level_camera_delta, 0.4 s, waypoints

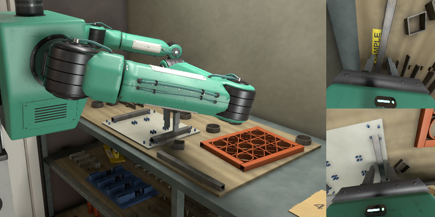R 33 502 1252, 0 100 0, 63 0 -77, 36. L 48 526 1728, 0 100 0, -83 0 -56, 36. Base. Camera 1422, 0 33 94, 100 -1 0

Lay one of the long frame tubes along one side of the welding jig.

R501483478500480500500 L500505501500500499464 B500500500
